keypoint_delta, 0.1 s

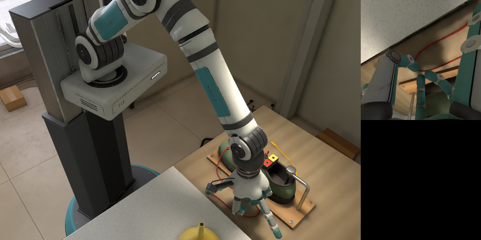R 194 789 480, 14 99 -7, 67 -4 74, 15, tips 0 -16 132, 113 -36 129, 9 12 132, -9 13 132, -113 -36 129. Base. Camera 825, 0 69 73, 100 0 0

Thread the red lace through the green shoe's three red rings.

R500505500497500497503499503t500500500i500500500m500500500r500500500l500500500 B500500500
